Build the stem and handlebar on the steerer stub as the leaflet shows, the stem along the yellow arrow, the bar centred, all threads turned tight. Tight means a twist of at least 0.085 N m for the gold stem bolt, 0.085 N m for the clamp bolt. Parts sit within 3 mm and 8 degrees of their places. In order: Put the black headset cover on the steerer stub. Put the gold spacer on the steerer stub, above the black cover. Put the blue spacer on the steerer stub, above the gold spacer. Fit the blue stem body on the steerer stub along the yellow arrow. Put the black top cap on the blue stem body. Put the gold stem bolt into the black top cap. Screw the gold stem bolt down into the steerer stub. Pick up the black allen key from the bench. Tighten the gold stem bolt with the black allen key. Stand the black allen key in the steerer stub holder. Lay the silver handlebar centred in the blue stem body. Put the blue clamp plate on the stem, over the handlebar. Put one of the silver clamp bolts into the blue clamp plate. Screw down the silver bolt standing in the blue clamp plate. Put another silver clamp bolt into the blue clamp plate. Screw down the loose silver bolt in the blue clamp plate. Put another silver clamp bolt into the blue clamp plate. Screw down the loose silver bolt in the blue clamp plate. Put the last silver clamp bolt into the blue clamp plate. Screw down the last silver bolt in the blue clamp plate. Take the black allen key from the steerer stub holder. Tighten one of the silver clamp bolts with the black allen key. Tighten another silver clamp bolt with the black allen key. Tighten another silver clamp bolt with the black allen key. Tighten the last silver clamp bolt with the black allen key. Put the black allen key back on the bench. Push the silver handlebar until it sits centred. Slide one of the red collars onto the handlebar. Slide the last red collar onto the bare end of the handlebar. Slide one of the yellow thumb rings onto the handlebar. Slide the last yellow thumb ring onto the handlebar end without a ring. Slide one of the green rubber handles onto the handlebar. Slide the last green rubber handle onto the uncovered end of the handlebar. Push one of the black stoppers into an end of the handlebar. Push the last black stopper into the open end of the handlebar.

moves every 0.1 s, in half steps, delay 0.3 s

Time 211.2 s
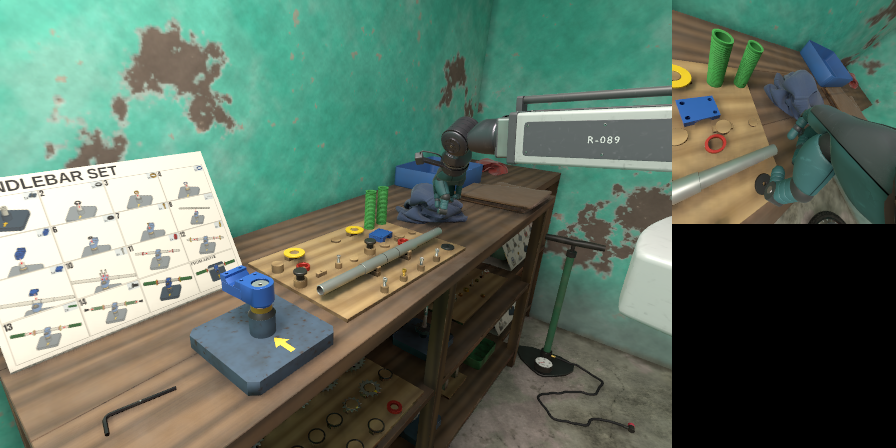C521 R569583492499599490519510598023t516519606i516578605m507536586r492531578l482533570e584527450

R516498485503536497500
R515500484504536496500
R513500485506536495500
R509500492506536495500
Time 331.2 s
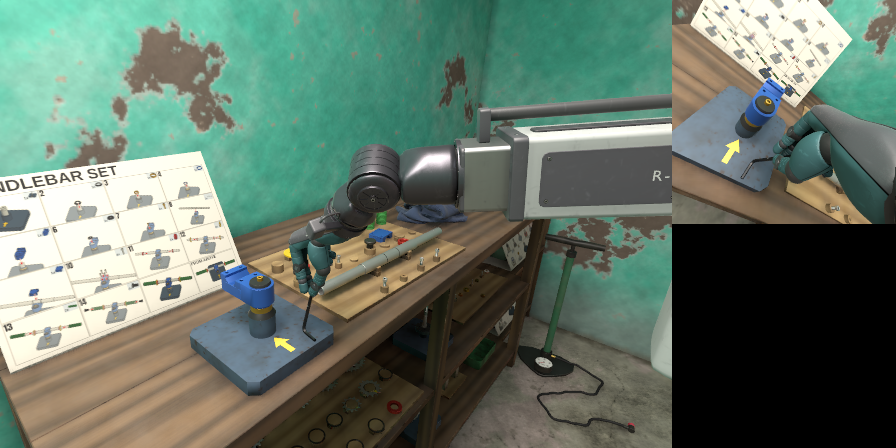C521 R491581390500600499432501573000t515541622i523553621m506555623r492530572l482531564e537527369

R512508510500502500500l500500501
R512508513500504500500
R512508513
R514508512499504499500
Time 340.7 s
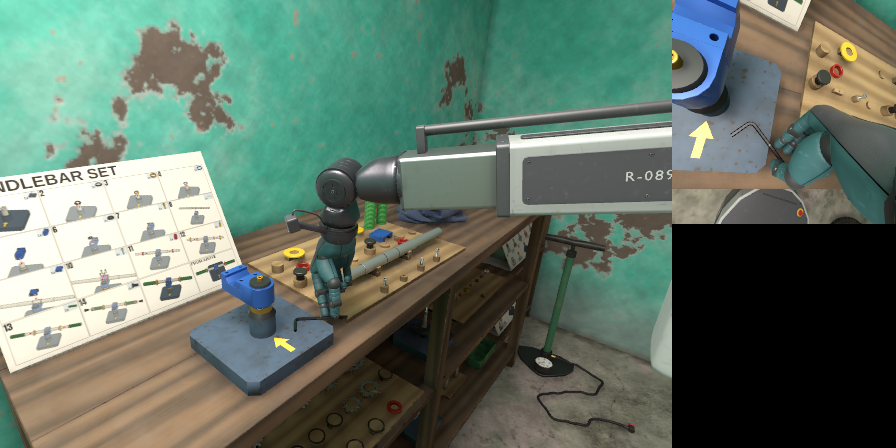C521 R500597400519586453469551580015t515533622i524563623m507563623r492531577l482532568e526535393

hold
hold
hold
hold
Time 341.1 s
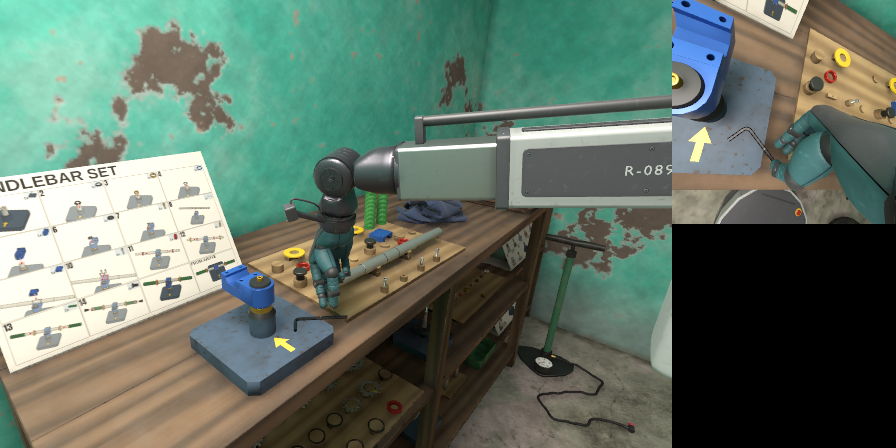C521 R499594401519586452469551580016t515532622i524563623m507563623r492532578l482532570e525532395

hold
R503500503500508500500
R506502503500516500500
R507504502500522500500
R508506500500526500500
R507508499500526500500
R507508499500522500500
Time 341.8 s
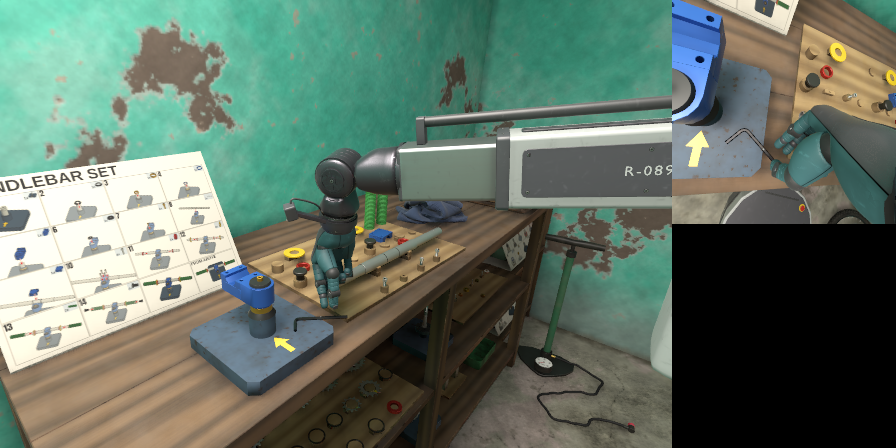C521 R500594401514586451478551583016t515532622i524563623m507563623r492532578l482532570e526532395

R504512496500514500500
R503514494
R502516493
R502514493
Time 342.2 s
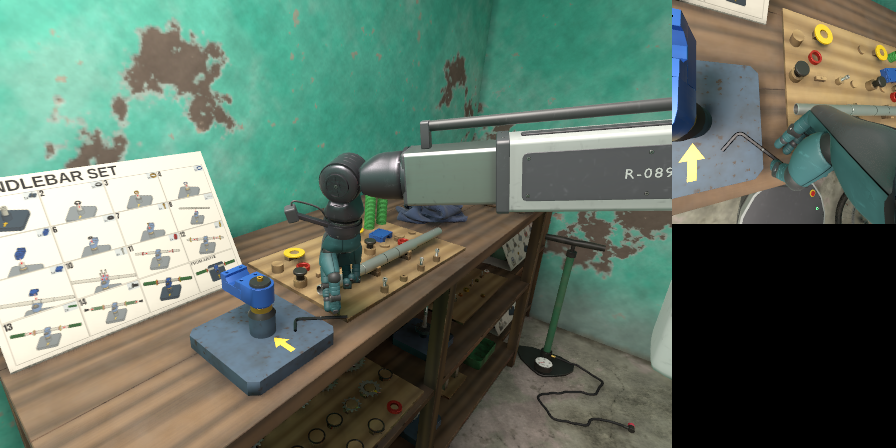C521 R501596400506586450491551586016t515532622i524563623m507563623r492532578l482532570e527534393

R500508497
R501502501
hold
hold
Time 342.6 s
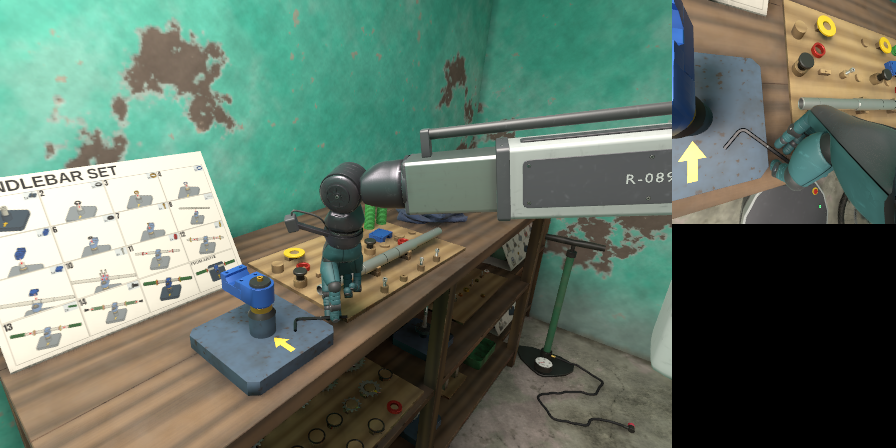C521 R501599399505586450492551586016t515532622i524563623m507563623r492532578l482532570e527536392

Rt500501500i500497499m500499500
Rt500505500i500494499m500496500
Ri500496499
Ri500499500m500496500
Rt500504500i500499500m500496500
Ri500495499m500496500
Rt500504500m500495500
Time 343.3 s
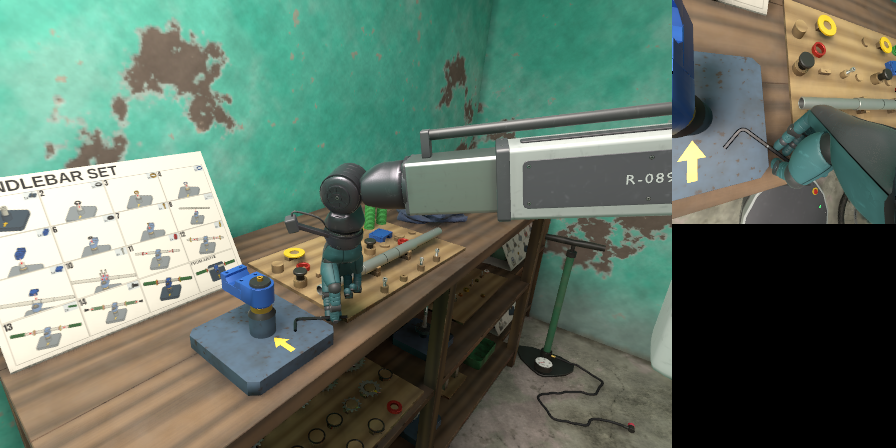C521 R501599399506586450492551586007t515536622i524558622m507559623r492532578l482532570e527537392

Rt500499500i500495499m500495500
Rt500502499i500499500m500499500
Rt500508497i499498499m499499498r500499497l500500499
Rr500499496l501499496
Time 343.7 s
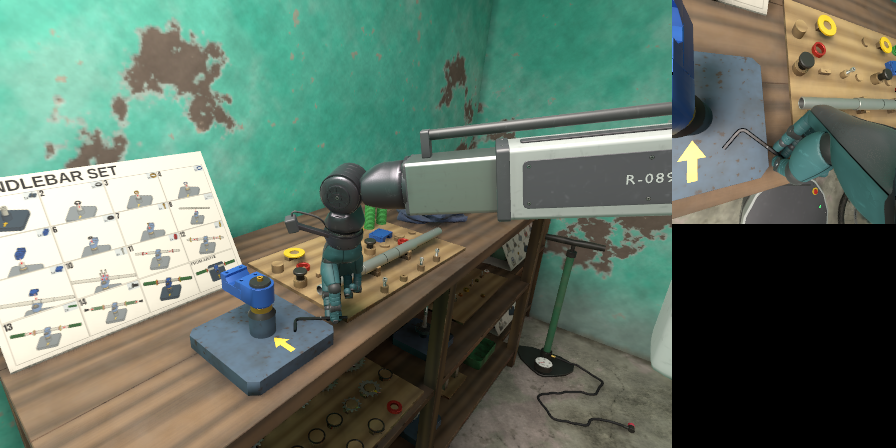C521 R501599399506586450492551586003t515537623i524555621m507555623r492532578l482532570e527537392

Ri499497499m500497498
Ri499496499m500496499r500499496l501499496
Rt501506498r500499496l501499496
Rr500499496l501500497
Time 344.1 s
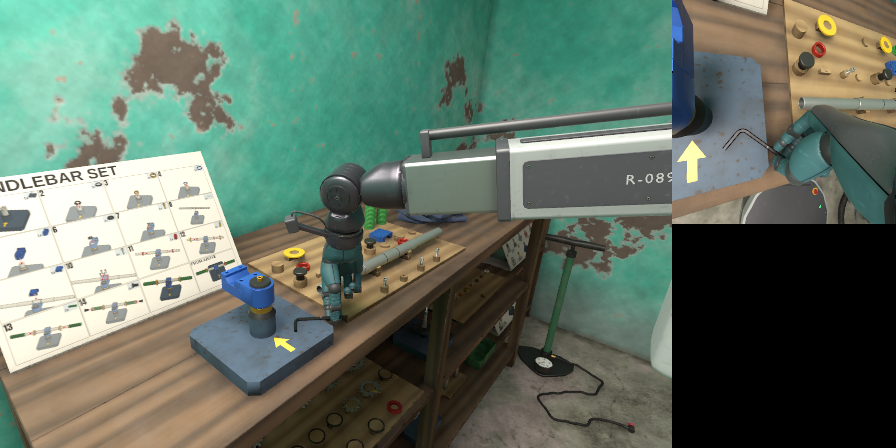C521 R501599399506586450492551586002t515539622i524556621m506556622r492531575l483531567e527537392

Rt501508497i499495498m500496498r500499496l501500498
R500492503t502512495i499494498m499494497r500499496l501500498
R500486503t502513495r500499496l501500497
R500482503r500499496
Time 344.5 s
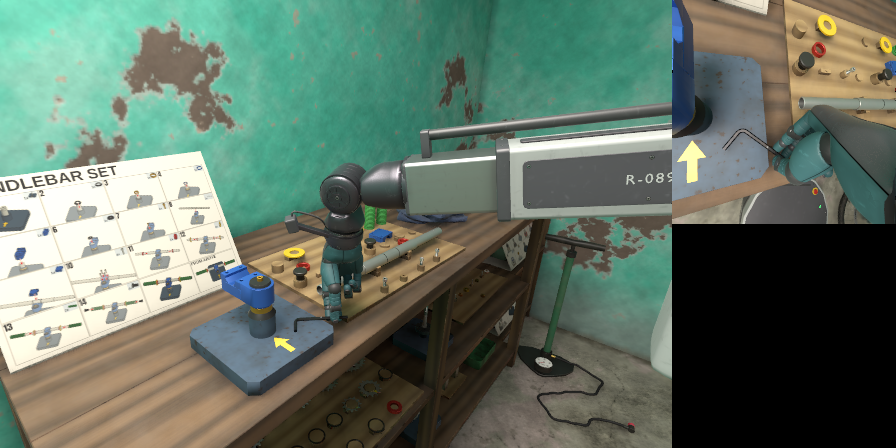C521 R501599399506586450492551586001t515539622i524555621m506555623r492530571l483531563e527537392

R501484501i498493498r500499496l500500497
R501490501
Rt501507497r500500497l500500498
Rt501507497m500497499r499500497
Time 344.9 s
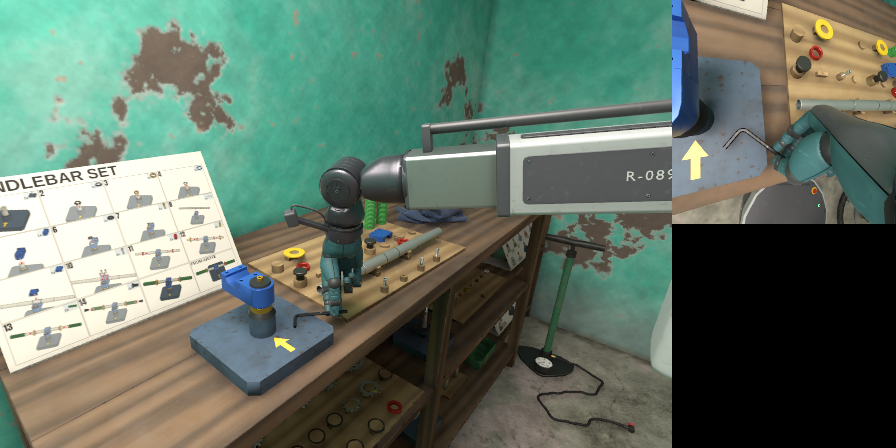C521 R501596399506586450492551586000t516544620i524553621m506552621r492528567l484531559e527534392

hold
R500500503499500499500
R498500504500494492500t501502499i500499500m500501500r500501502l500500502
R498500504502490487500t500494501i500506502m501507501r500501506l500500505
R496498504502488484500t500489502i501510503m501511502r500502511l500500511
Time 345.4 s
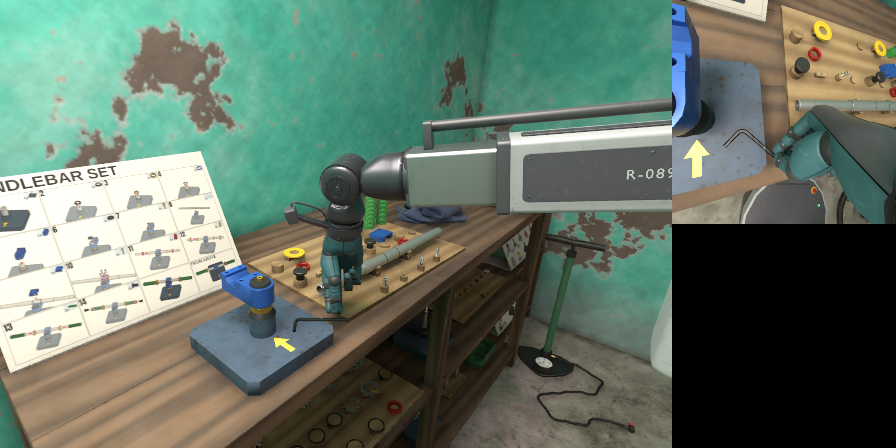C521 R501595399506586449492551586000t515544620i523552620m506551621r492528564l483531557e527533392

R496498504500486486500t499489502i501509502m501510501l500502511
R498500504500492492500i500506501
R500500503500498497500t500497500m500502500r499501503
Rr499501502l500501502
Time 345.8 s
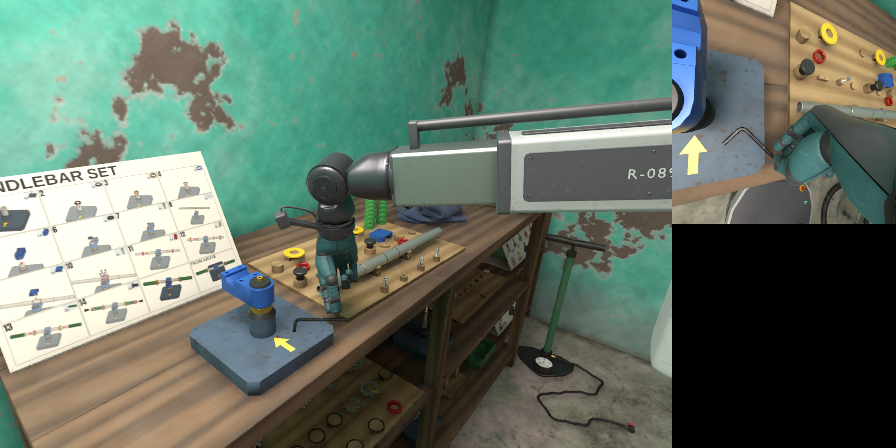C521 R500595399519585452489551585011t515535622i524561623m506561623r492530574l483531566e521533392

Rl500500502
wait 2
R503508497
R506516492
R506518492
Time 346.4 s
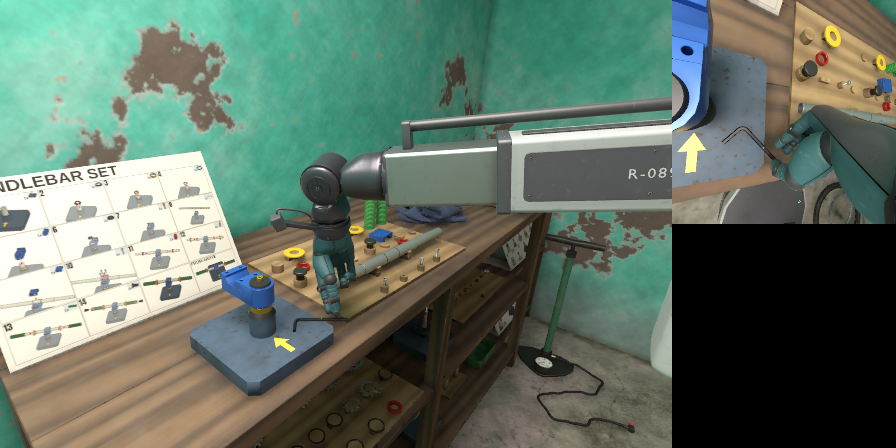C521 R500595399521585452489551585016t515533622i523563623m507563623r491531578l482532570e520534392

R504518493
R503512494
hold
hold
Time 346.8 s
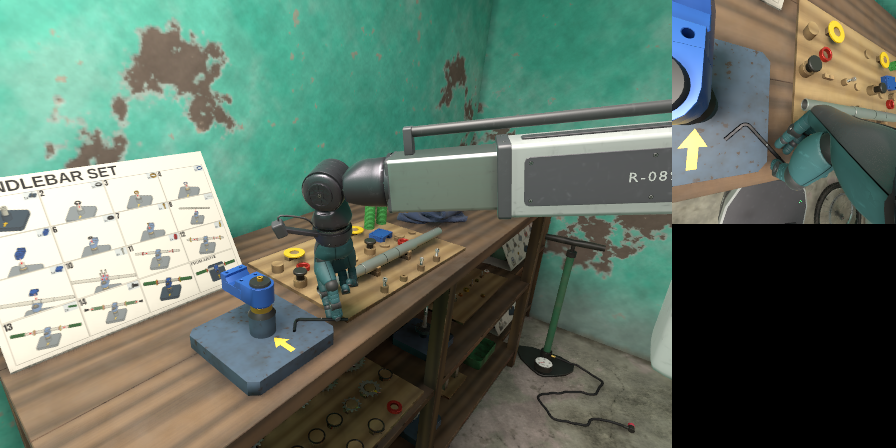C521 R501599398521585452489551585016t515533622i523563623m507563623r491531578l482532570e521537391

hold
Rt500503500i500495499m500496500
Rt500504500i500494499m500495500
Rt500504500m500495500
Rt500504500m500495500
Rt500503500i500496499m500495500
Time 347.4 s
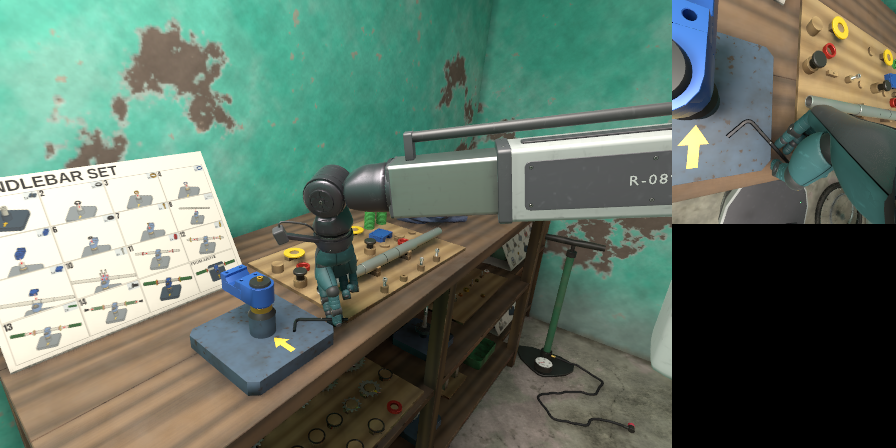C521 R502600397521585452489551585012t515534622i524561623m507561623r491531578l482532570e521537390

Rt500503500i500496499m500495500
Rt500499500i500496499m500495500
Rt500504499i500499500m500498499r500500499
Rt501507497r500499496l501500497
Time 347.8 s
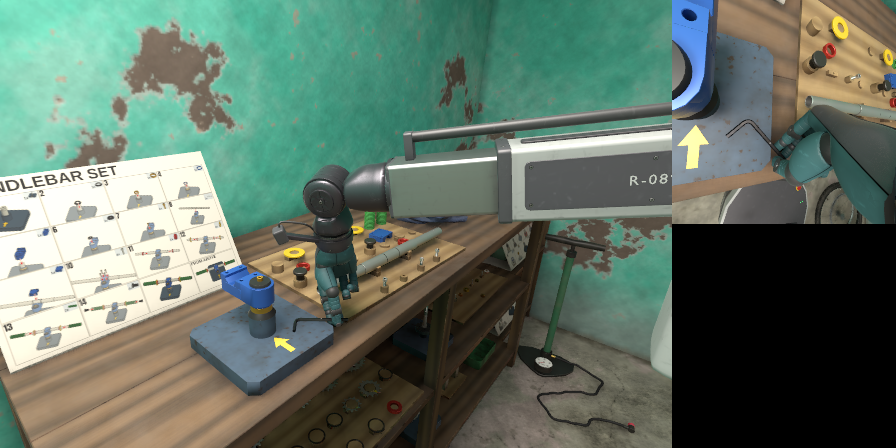C521 R502600397521585452489551585003t515537622i524556622m507555623r491531578l482532570e521537390

Rl502499496
Rt500508497i499497499m499496498r500499496
Rt500506498r500499496l501499496
Rr500499496
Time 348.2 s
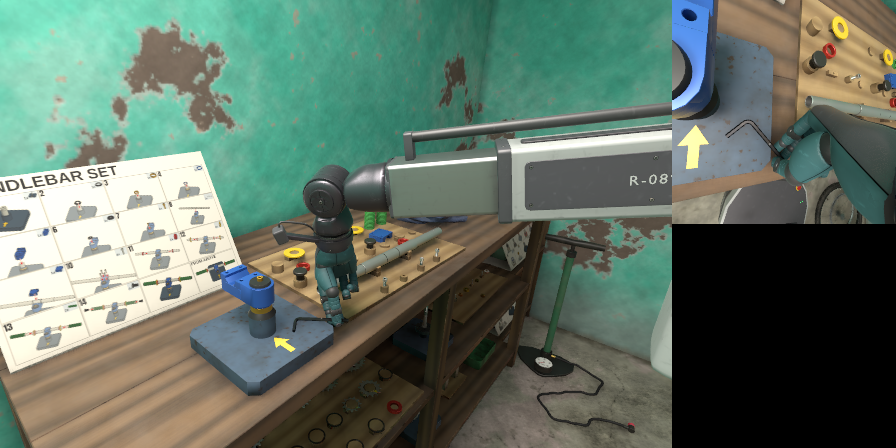C521 R502600397521585452489551585002t516538622i524556621m507554623r491531577l482532568e521537390

Rr500499496l501500497
Rr500499496l501500498
Rt501510497i499495499m500495498r500499496l501500498
Rt501511496m500494497r500499496l501500497
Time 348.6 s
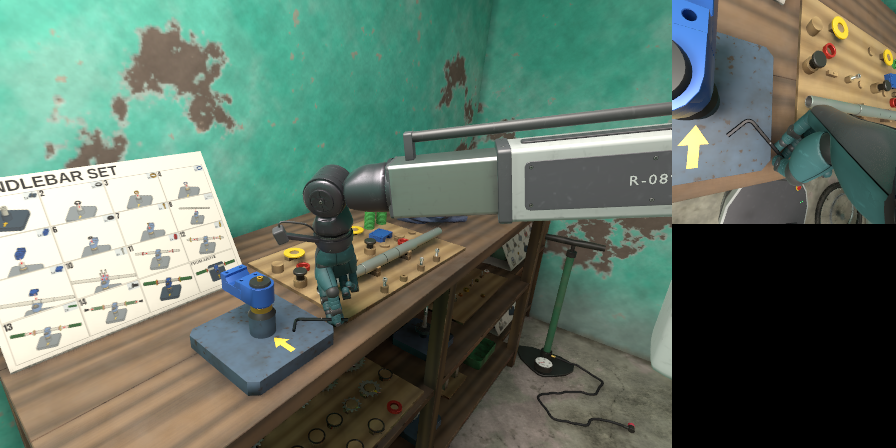C521 R502600397521585452489551585001t515538621i524556621m506554623r491530573l483531564e521537390

R500496503r500499496
R500488503r500500496l501500497
R500484503r500500496l500500498
R501482501
R503486503
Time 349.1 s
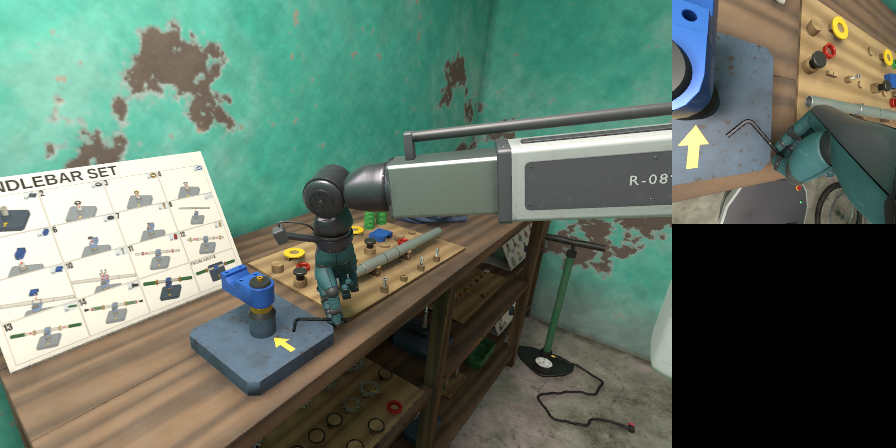C521 R502599397521585452489551585001t515539622i523555621m507554623r492528568l483531559e521536390

Rr500501497
hold
hold
R497490503496494501500
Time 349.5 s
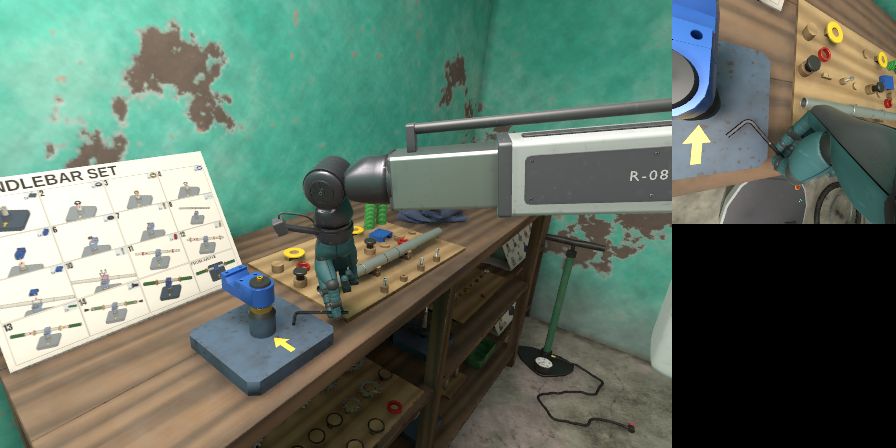C521 R502596397521585452489551585001t515539622i523555621m507554623r492528566l483531557e521534390

R493482504490486504500
R490482507484478507500
R487486507480474508500
R487488507478472509500
